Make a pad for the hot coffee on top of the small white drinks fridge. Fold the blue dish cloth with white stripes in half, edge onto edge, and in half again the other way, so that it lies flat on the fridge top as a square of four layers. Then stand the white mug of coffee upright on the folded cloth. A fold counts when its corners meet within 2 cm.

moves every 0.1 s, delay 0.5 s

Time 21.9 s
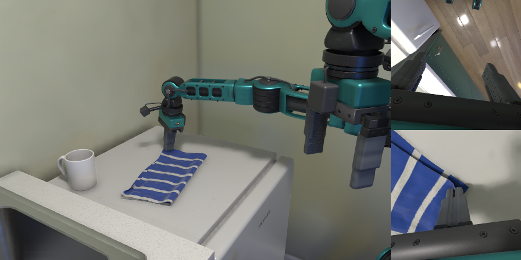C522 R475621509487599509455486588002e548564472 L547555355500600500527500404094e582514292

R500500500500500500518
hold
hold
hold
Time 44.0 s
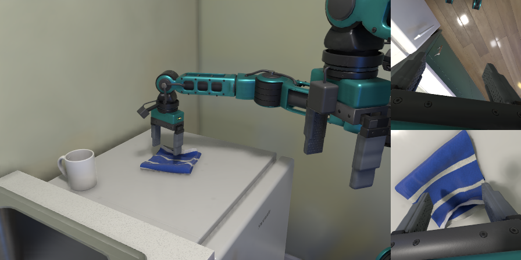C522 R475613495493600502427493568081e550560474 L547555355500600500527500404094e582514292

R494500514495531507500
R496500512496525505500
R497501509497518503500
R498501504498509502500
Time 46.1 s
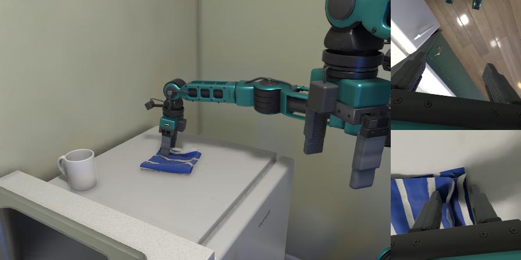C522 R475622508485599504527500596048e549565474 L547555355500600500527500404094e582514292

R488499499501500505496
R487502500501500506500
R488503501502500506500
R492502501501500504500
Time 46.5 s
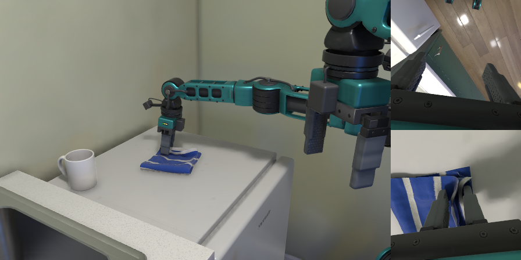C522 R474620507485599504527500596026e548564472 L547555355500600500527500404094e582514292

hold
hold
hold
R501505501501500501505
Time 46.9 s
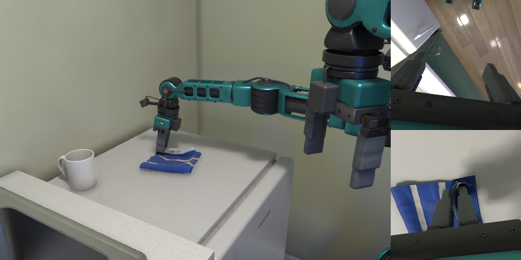C522 R469619506479598506527500596014e547564471 L547555355500600500527500404094e582514292

R501509501
R500509502
R499507500500500500510
R499504501500500501500
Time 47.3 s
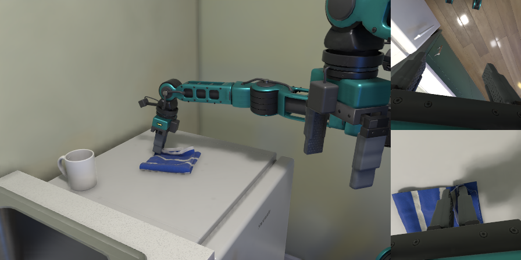C522 R467620506475597507527500596014e547564471 L547555355500600500527500404094e582514292

R500503504500500501506
R499503505500500501500
R499503503
R500503503501500501500
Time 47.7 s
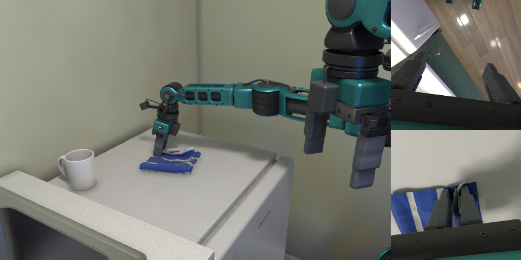C522 R467622507475596507527500596019e548565472 L547555355500600500527500404094e582514292

hold
hold
hold
R499498500498499501494
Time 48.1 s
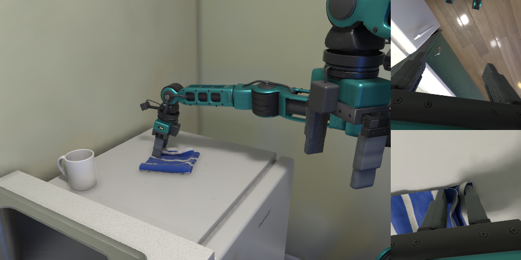C522 R467623507473596507527501596031e548566472 L547555355500600500527500404094e582514292

R497495498496499503490
R495496496493499505490
R495498496492499507490
R497503498495499505500
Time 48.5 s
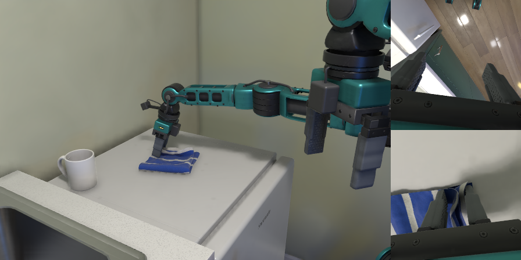C522 R466623508472596507527501596031e549566473 L547555355500600500527500404094e582514291

R499506500
R500505499500500501497
R500503499500500501491
hold
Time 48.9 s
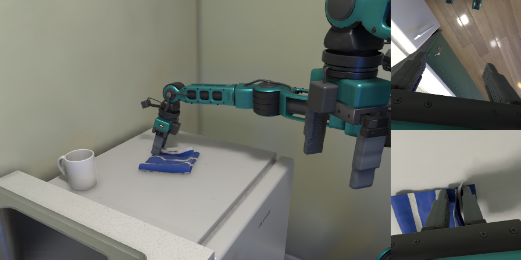C522 R465621507468595501526508596021e549566473 L547555355500600500527500404094e582514292

R500502499500500499509
hold
hold
hold
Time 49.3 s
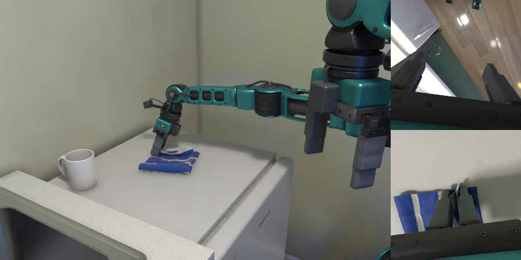C522 R465622506463593497524513596016e551567475 L547555355500600500527500404094e582514292

R500503501
hold
hold
R499501501502500498500
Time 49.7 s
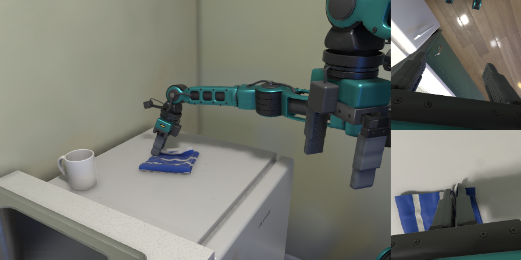C522 R464622506463593497524513596014e551567475 L547555355500600500527500404094e582514292

R498499501504501497500
R497501500505501497500
R499502500504501498500
R499502500
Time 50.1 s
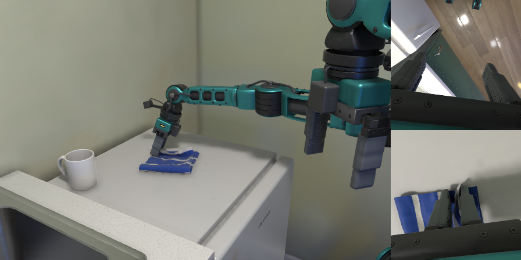C522 R464622506463593497524513596018e551567475 L547555355500600500527500404094e582514292

R499502500501500500500
hold
hold
R501501503501500500510
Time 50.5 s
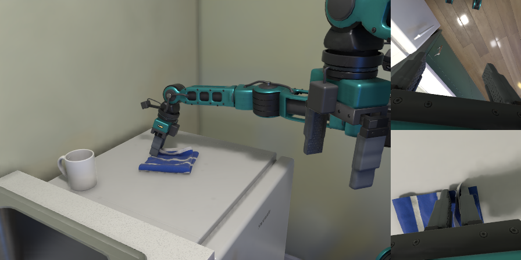C522 R464622506466594502526508596018e548567473 L547555355500600500527500404094e582514292

R501501505
hold
R500502501
hold
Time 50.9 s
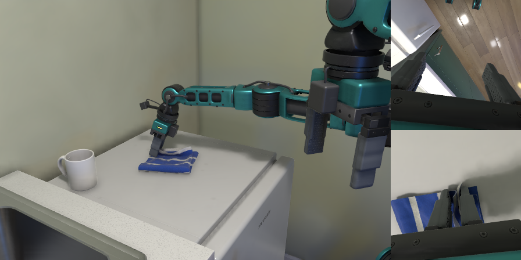C522 R464622506466594504526505596018e548567472 L547555355500600500527500404094e582514292

hold
hold
hold
R500502501500500500505
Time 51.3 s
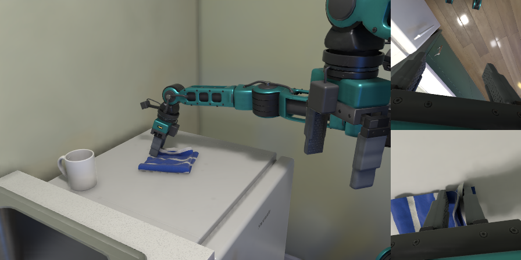C522 R464622508466594505526505596028e548567472 L547555355500600500527500404094e582514292

R500502502500500501511
R500502503
R500502503500500501500
R500502502
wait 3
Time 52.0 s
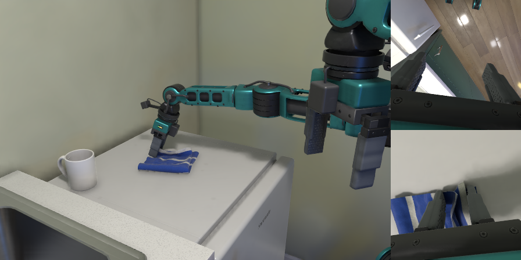C522 R464622508465594505526505596039e549567473 L547555355500600500527500404094e582514292

R500502499500500500490
R500501498500500500490
R500498497502501498490
R500496497503501496490
R501496495502500495490
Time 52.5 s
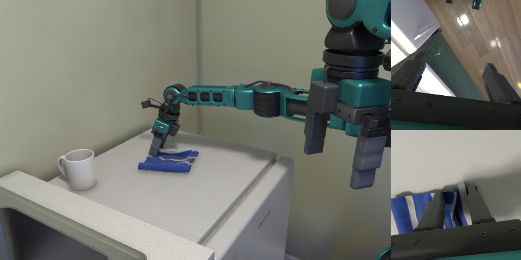C522 R464622508465593505526505596039e549567473 L547555355500600500527500404094e582514292

R503497494501500496500
R502498496500500498493
R501499500500500499500
hold
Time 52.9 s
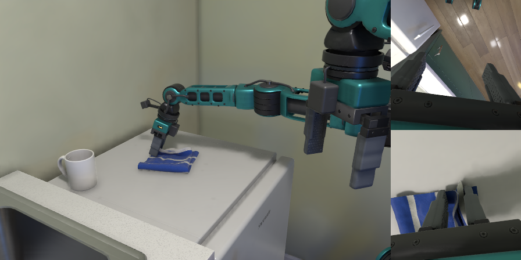C522 R464622508467594507527502596029e550566474 L547555355500600500527500404094e582514292

R500501499
hold
hold
hold
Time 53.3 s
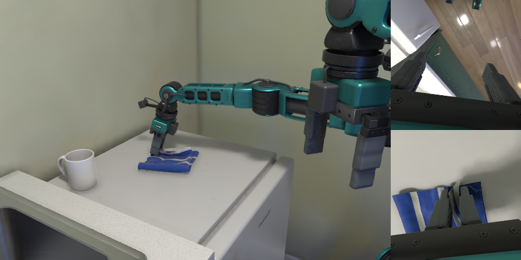C522 R465621506471595508527500596018e548565472 L547555355500600500527500404094e582514292

R499500500499507500505
R498500500499515500512
R497499499499522501500
R497499500498527502507
R498499502496528503500
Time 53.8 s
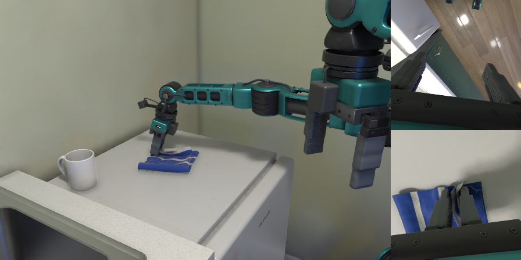C522 R465621506472596508527500596018e548565472 L547555355500600500527500404094e582514292

R499499504494528505500
R499498505493528506500
R499498506493528506500
R499498505493528506500
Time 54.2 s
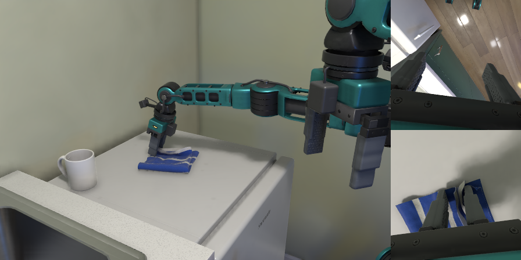C522 R464621506473595513550502586031e546565470 L547555355500600500527500404094e582514292

R501499506493529506500
R502500507492528506500
R502500508492528506500
R502500508492528506500
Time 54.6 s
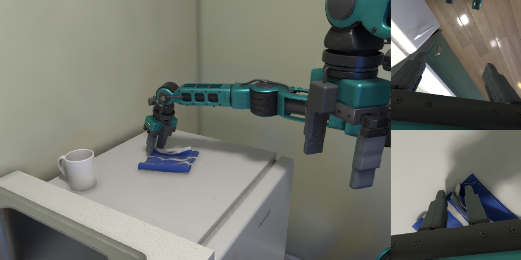C522 R463620507473595516578512561031e546565470 L547555355500600500527500404094e582514292

R502501508492528506500
R502502507493526505500
R502503506493524505500
R502504505495519504500
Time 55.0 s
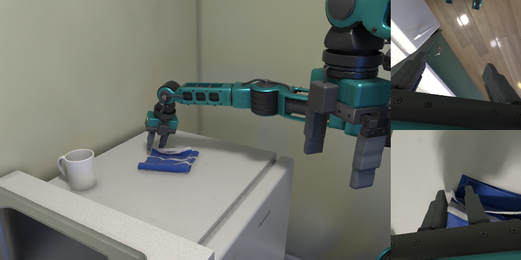C522 R463620510471594518595525521031e547565471 L547555355500600500527500404094e582514292

R502506504497513503500
R501505502498507502500
hold
hold
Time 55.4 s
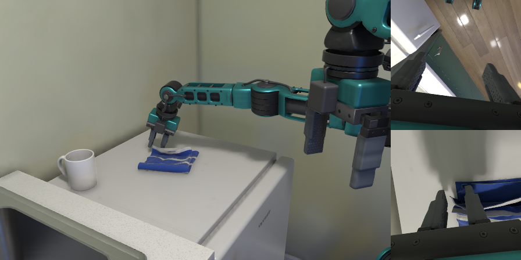C522 R464620513471594519592533478031e547565471 L547555355500600500527500404094e582514292

R504502502499503499500
R509502505497506499500
R513503507496508498500
R514503507496510498500
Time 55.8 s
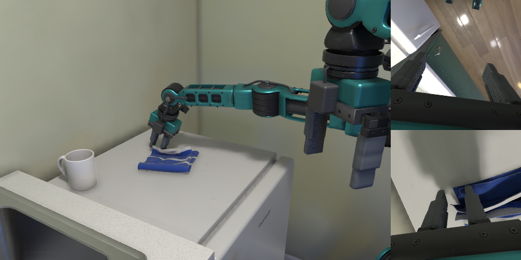C522 R465622515470593520583536457031e548566472 L547555355500600500527500404094e582514292

R514503506496510497500
R515503506495511496500
R516503505494512496500
R516503504494512497500
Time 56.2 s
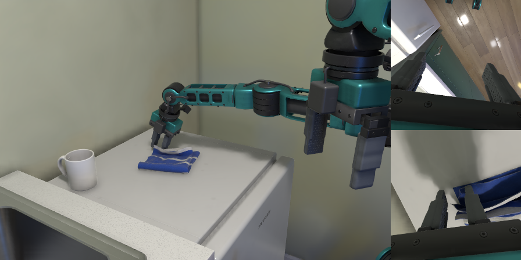C522 R467622516471594519581535452031e549566474 L547555355500600500527500404094e582514292

R516503504495512497500
R516503502495512496500
R516504501494512496500
R516504500494512495500
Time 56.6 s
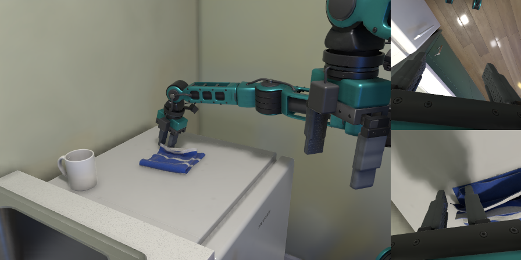C522 R473622518478596517573528438031e551565475 L547555355500600500527500404094e582514292

R515504500495511495500
R512504499496509496500
hold
R502502500
